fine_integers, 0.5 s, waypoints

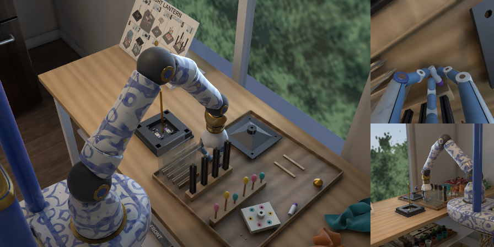R 518 32 25, 1 0 -100, 56 -83 0, 15, tips 0 -15 146, 16 10 147, -13 6 146. Base. Camera -173 -707 1135, 45 58 -68, 79 -61 0
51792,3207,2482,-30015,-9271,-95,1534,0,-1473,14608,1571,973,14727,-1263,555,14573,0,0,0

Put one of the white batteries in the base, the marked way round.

47842,8979,16185,-30593,-9453,1475,78,0,-1295,14535,1006,633,14499,-957,532,14460,4,-8,0
